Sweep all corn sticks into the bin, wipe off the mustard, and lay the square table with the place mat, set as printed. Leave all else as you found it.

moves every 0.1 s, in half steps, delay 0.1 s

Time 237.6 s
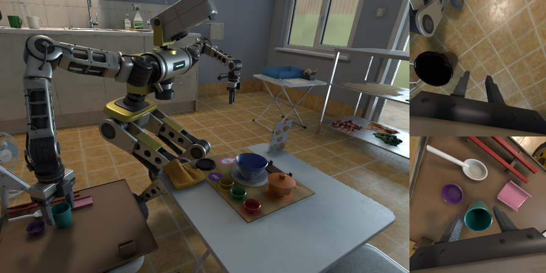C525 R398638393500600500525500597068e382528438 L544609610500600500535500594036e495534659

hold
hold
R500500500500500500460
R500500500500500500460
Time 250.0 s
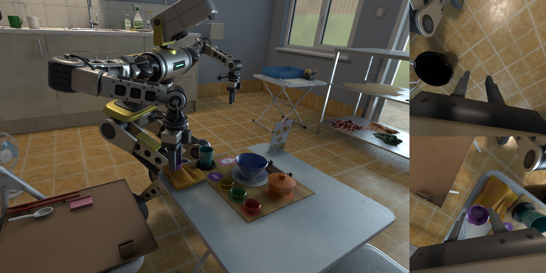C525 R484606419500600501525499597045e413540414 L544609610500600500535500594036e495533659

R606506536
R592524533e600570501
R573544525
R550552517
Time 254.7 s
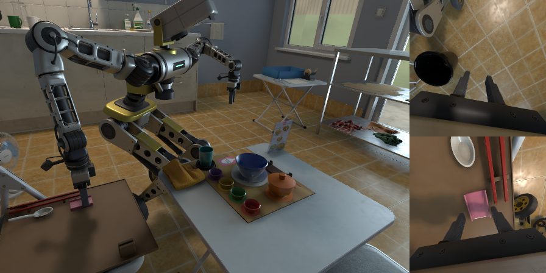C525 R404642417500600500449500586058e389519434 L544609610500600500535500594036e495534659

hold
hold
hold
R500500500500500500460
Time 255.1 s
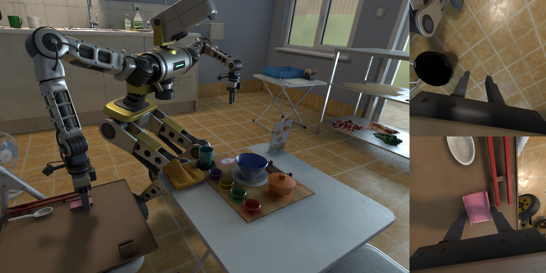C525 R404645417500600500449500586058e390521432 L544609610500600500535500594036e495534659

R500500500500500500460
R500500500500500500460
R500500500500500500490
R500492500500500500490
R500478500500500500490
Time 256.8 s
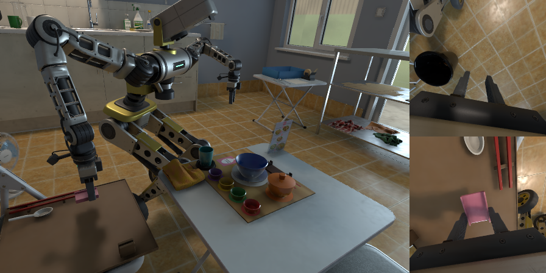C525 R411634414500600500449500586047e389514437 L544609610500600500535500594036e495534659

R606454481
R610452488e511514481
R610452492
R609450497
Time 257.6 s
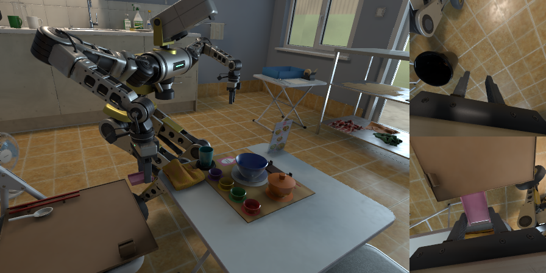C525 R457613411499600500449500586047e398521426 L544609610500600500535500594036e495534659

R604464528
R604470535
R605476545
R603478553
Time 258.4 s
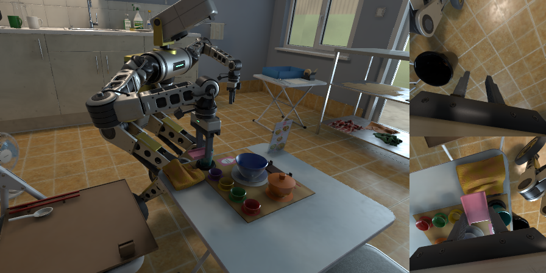C525 R505600433500600500450500586047e435559410 L544609610500600500535500594036e495534659

R586502584e613498515
R574508580e595492519
R561522571e581508527
R546548558e554524526
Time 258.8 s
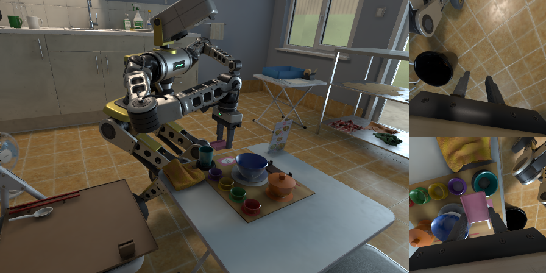C525 R522601450499600500449500586047e460562414 L544609610500600500535500594036e495533659

R533568544
R521576528
R513572518
R506552510
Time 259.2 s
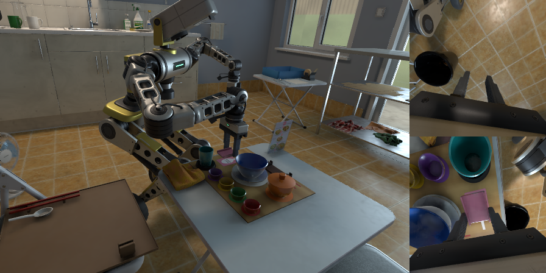C525 R529615458499600500449500586047e469569419 L544609610500600500535500594036e495533659

R503532504501500498511
R500514500
hold
hold
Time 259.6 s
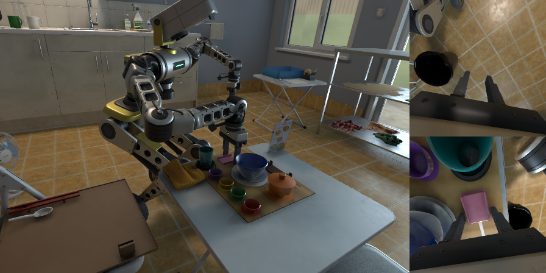C525 R529621459500600500449500586058e468572420 L544609610500600500535500594036e495533659

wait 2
R500484500
R497466496500500500497
R483452486500510500500
R467446473499520502496
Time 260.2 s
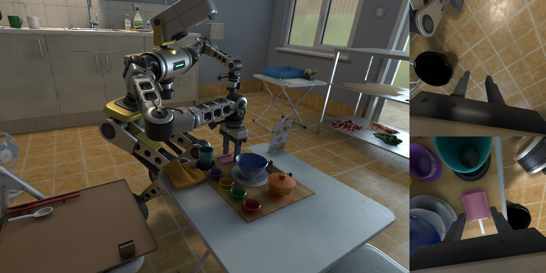C525 R529618459500600500449500586055e468571420 L544609610500600500535500594036e495533659

R450434458499530502500
R437428449500538500496
R428444444500544500500
R422470443500548500494
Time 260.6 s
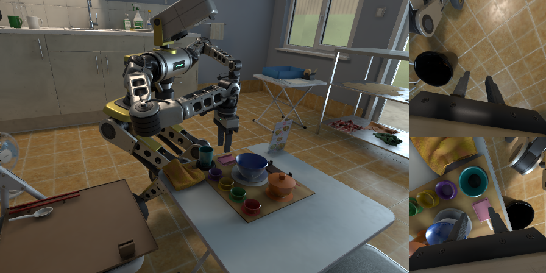C525 R521606452500600500465500594047e458564414 L544609610500600500535500594036e495533659

R411490437502554501500
R403500432502558501494
R396508433499560502500
R394514436499560502494
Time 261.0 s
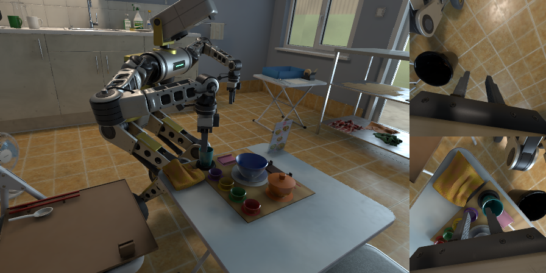C525 R500600437501600501508499600035e434555410 L544609610500600500535500594036e495533659

R393520438500560500500
R391524441500560500494e384414552
R389524445499562502500e402424560
R390524448500562500497
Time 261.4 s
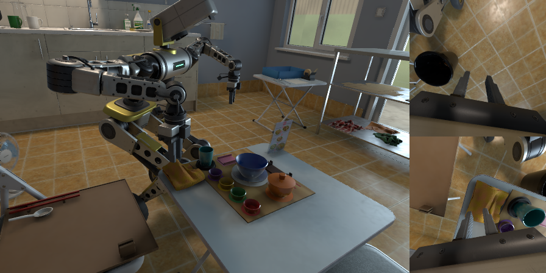C525 R477604423500600500551500586023e406536417 L544609610500600500535500594036e495533659

R389526449500560500500
R387530453500560500500
R386532457499560502500
R387530460501560503500e463474550
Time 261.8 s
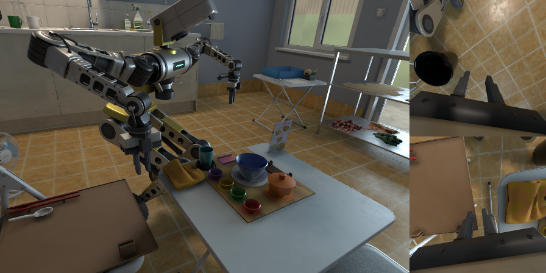C525 R456610414501600500581499559020e391522431 L544609610500600500535500594036e495533659

R385530464502560501500e468484546
R383530467500560500500e472488542
R381530471499560502500e476494535
R382530473499560502500
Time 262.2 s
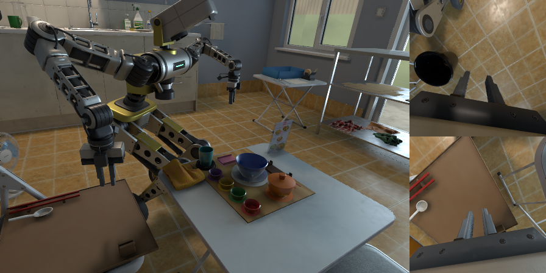C525 R428617404500600500599500511020e384518441 L544609610500600500535500594036e495534659

R383532476500558500500
R382530478500558500500
R382530482499558502500
R380530486499558502500
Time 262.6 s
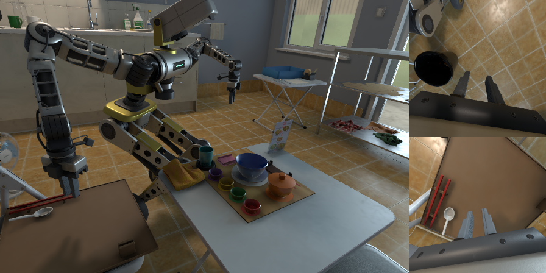C525 R402624399501600500594500467020e379520446 L544609610500600500535500594036e495533659

R385528489500556500500
R395526492500550500500
R421520495499538502500
R449512497499524502500
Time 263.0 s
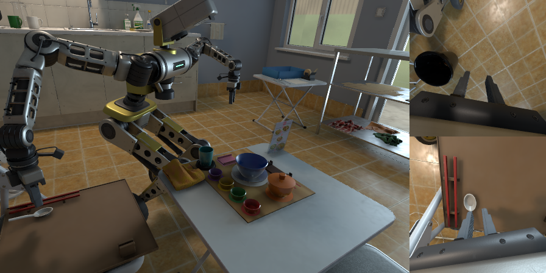C525 R377630396501600500573500431020e375526449 L544609610500600500535500594036e495534659

R478504499
hold
R501500498502500501500
hold
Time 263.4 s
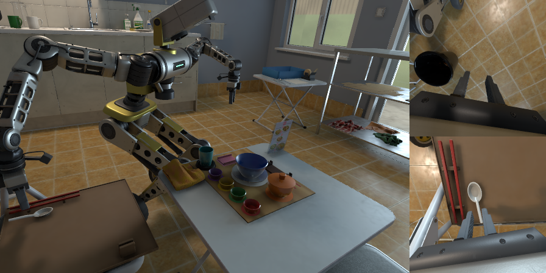C525 R370632396500600500565500424020e374529450 L544609610500600500535500594036e495534659

R500500500500500500500
hold
R500500500
hold
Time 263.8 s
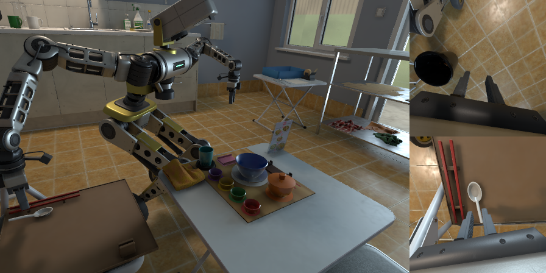C525 R370632396500600500565500424020e374529450 L544609610500600500535500594036e495534659

R500502500
R500510500
R500524500
R498542499
R498552499
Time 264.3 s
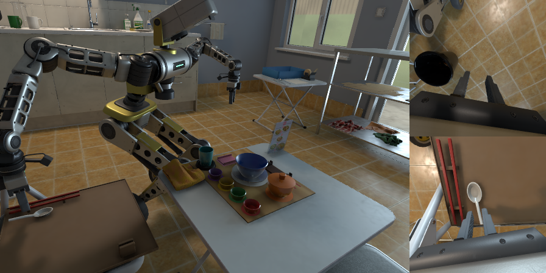C525 R370633396500600500565500424020e374531449 L544609610500600500535500594036e495534659

R500544500
R500530500
R500514500
hold
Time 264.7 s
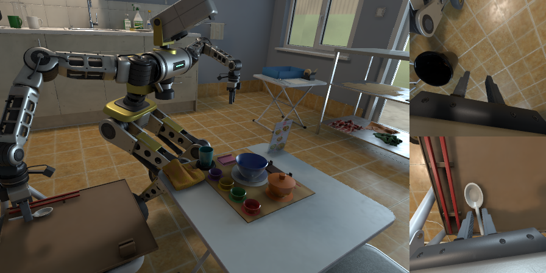C525 R370643396500600500565500424020e375537446 L544609610500600500535500594036e495534659

hold
R500500500500502500480
hold
hold
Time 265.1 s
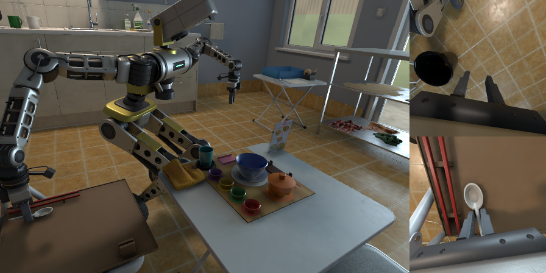C525 R370644396500600500565500424007e375537446 L544609610500600500535500594036e495534659

hold
R500498500
R500484500
R500470500
R499464502
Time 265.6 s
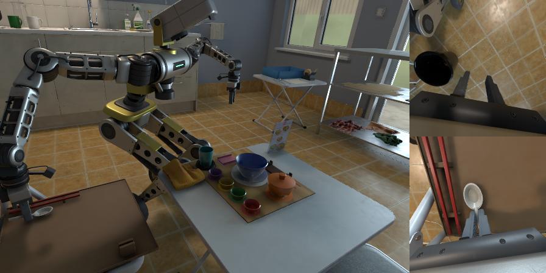C525 R370644396500600500564500423007e375536446 L544609610500600500535500594036e495534659

R500466500
R500478500
hold
hold
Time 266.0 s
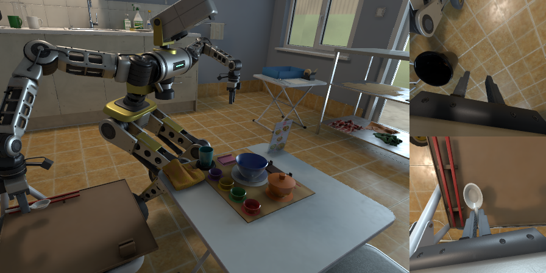C525 R370636396500600500564500423007e374532448 L544609610500600500535500594036e495534659

hold
R516496500500492500500
R537490503500482500500
R571480505500468500500
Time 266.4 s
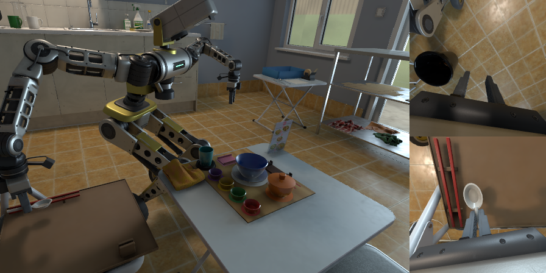C525 R371636396500600500566500425007e374531448 L544609610500600500535500594036e495534659

R598470509500456500500
R614466513500448500500
R618466515501444498500e517468489
R620466519501442498500e517476489
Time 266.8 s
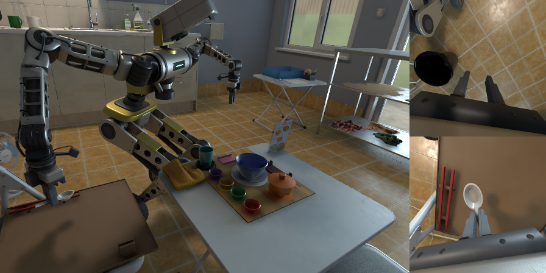C525 R394629398500600500588500453007e378523446 L544609610500600500535500594036e495534659

R619464521500442500500e520478484
R620464523500444500500e521486479
R616464526501444498500
R617464528501442498500
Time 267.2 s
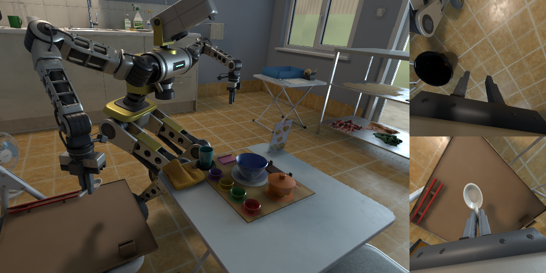C525 R420621403499600500600501494007e382518443 L544609610500600500535500594036e495534659

R615464532500442500500
R616466535500442500500
R615464536501442498500
R615464541501442498500e533538450
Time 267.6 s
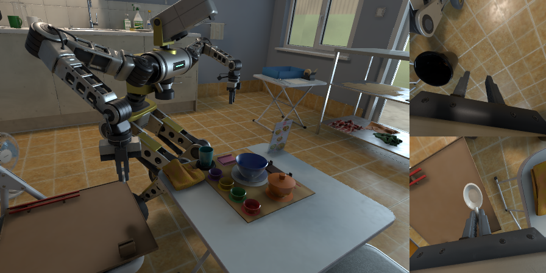C525 R445613410500600500593501538007e388519435 L544609610500600500535500594036e495534659

R613464544501442498500e546548443
R612468546500442500500e558558436
R611470548500442500500
R611474551500442500500
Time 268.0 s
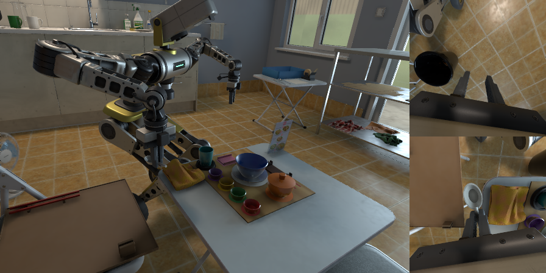C525 R466607419500600500571500570007e398529423 L544609610500600500535500594036e495534659

R611476555500442500500
R609476559501442498500
R607478562501442498500e636584473
R605486566500440500500
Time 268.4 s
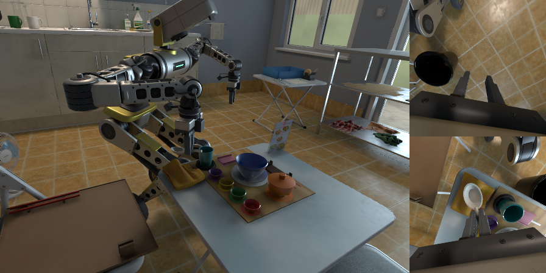C525 R493600432500600500530500596007e421548411 L544609610500600500535500594036e495534659

R606492568500440500500
R604496572500440500500e641540519
R602500573500442500500e630514526
R590508568501448498500e607498530
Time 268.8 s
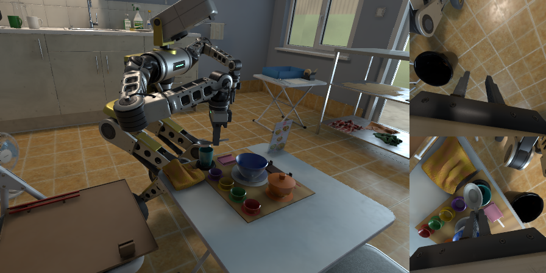C525 R516598447499600500485500599007e452561412 L544609610500600500535500594036e495534659

R576520561501456498500e583492528
R562544548501464498500
R549568539501472498500
R531574526501482498500
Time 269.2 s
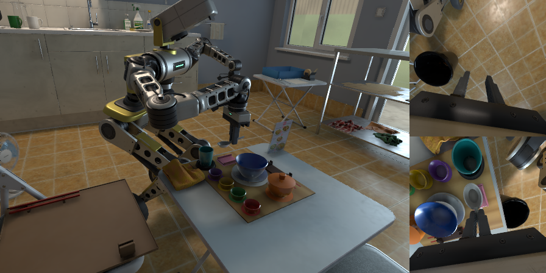C525 R531605459499600500455500589007e472561418 L544609610500600500535500594036e495534659

R516566516501490498500
R506548506500496500500
R500532500500500500513
R500516500500500500500
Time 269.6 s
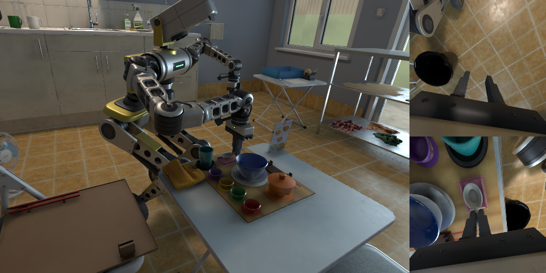C525 R535618462500600500449500586007e475567422 L544609610500600500535500594036e495534659

hold
hold
hold
hold
R500482500
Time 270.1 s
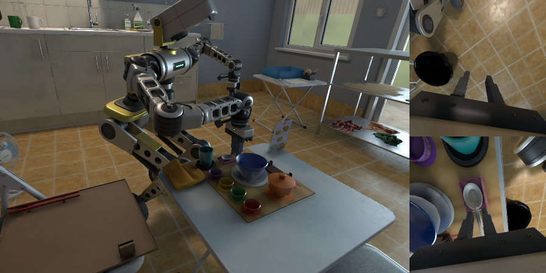C525 R535619462500600500449500586020e475568422 L544609610500600500535500594036e495534659

R498464499
R492456493500506500500
R480456487500512500500
R455454470500528500500
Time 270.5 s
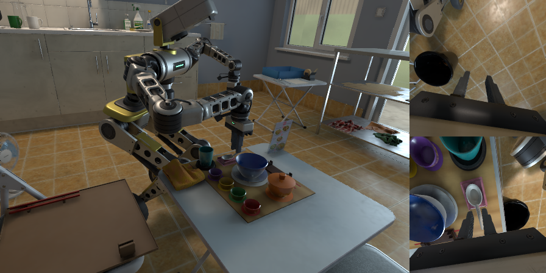C525 R533612461500600500451500587020e475566421 L544609610500600500535500594036e495534659

R431454455500542500500
R417458447500550500500
R410464448500552500497
R404478446502556501500
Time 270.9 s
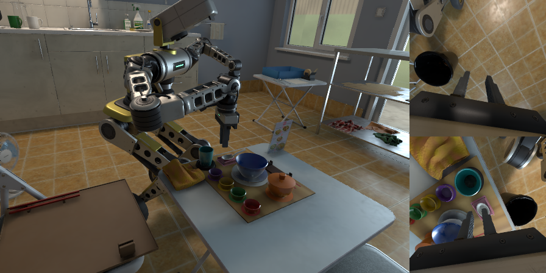C525 R518602452501600500481500598020e461561414 L544609610500600500535500594036e495534659

R396494444502562501500
R390504443501566503500
R388506447499566502500
R386514450499566502500
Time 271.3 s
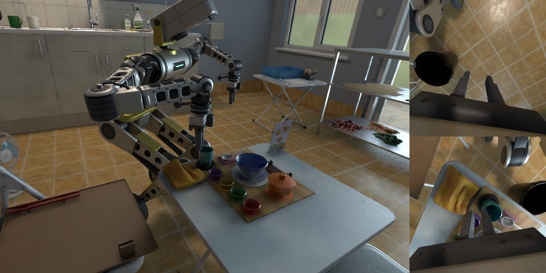C525 R496601440500600500527500596017e434554409 L544609610500600500535500594036e495534659

R385522452500564500497
R385526456502564501500e373420560
R384528458500566500500e386426574
R384530461500566500500
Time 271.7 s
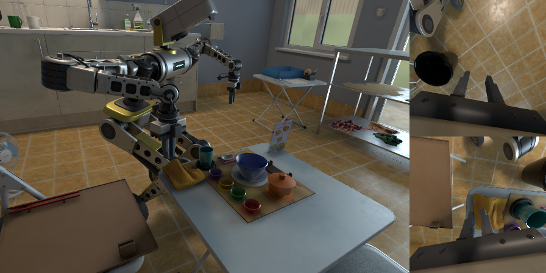C525 R471606430500600500569500572014e404537418 L544609610500600500535500594036e495534659

R382532466499564502500
R382534469499564502500
R382536473500564500500e447460578
R381536475500564500500e454474575
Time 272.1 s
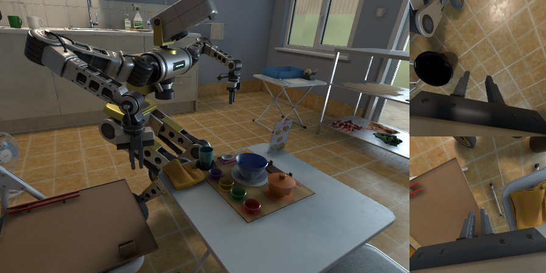C525 R449612423500600500593500536014e386523435 L544609610500600500535500594036e495534659

R381536479500564500500e465480567
R382536482499564502500e472486558
R380536486501564503500e478490547
R380538490502564501500e498476524
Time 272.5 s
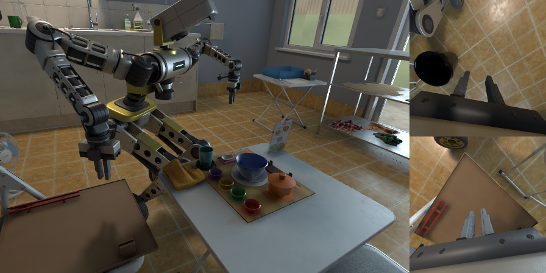C525 R420621418500600500598500482014e378518450 L544609610500600500535500594036e495534659

R380536493500562500500e519462499
R379534495499562502500e525468484
R380534497500562500500e519488478
R384534499500560500500e502508488
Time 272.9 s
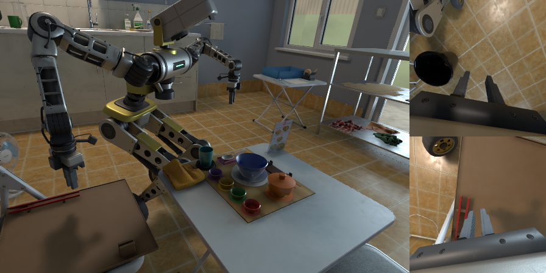C525 R397628417500600500583500444014e379513452 L544609610500600500535500594036e495533659

R393530500499554502500e484526505
R423522503499540502500
R451514505500526500500
R477508503
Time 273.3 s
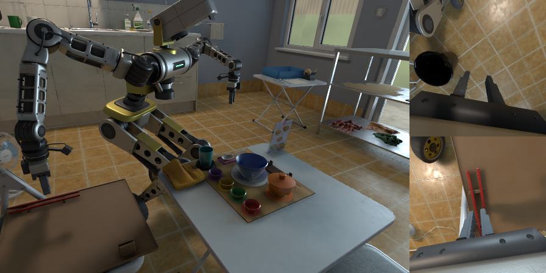C525 R373635417500600500553500415014e377517453 L544609610500600500535500594036e495533659

R493502501
hold
hold
hold
R500510500
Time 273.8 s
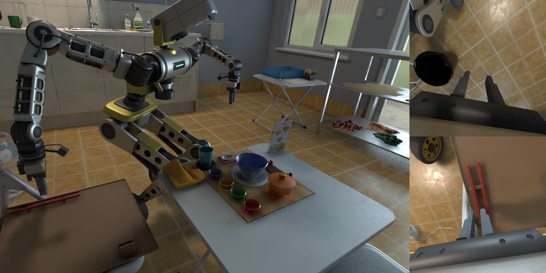C525 R371635417500600500551500414014e376518454 L544609610500600500535500594036e495533659

R500520500
R502530501
R502538501
R500534500
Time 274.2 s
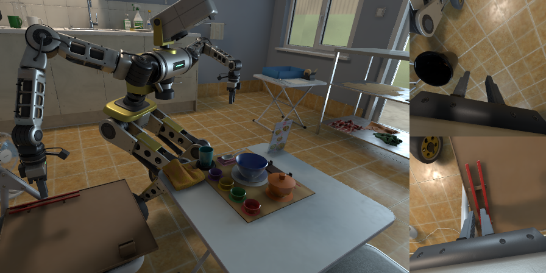C525 R371639417500600500551500414014e375521452 L544609610500600500535500594036e495533659

R500524500
R500512500
hold
hold
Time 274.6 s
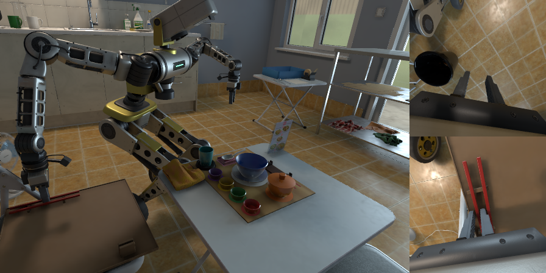C525 R371645417501600500551500414014e375525450 L544609610500600500535500594036e495533659

R500500500500500500486
hold
hold
hold
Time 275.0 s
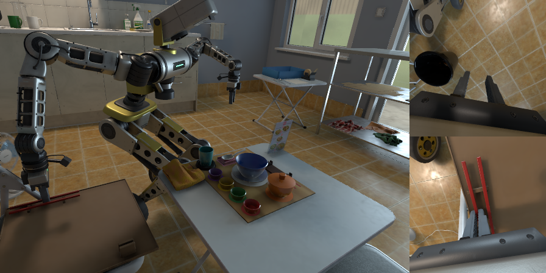C525 R371645417500600500551500414005e375525450 L544609610500600500535500594036e495533659

R500498500
R500484500
R500470500
R500464500
R498466499
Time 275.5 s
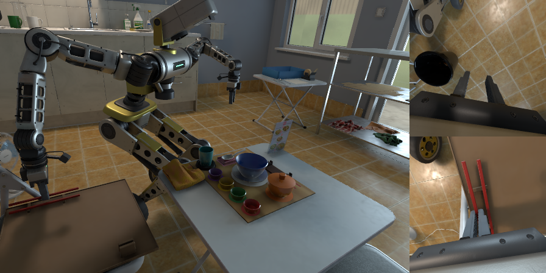C525 R371640417500600500551500414005e375523451 L544609610500600500535500594036e495533659

R500478500
hold
hold
hold
R514496492500496500500
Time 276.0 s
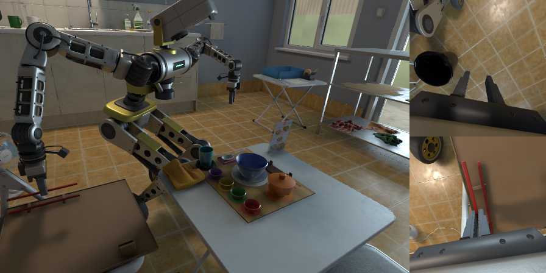C525 R371637417500600500551500414005e376519453 L544609610500600500535500594036e495533659

R532492479500494500500
R558484461502488501500
R582478447500482500500
R597474442500478500500
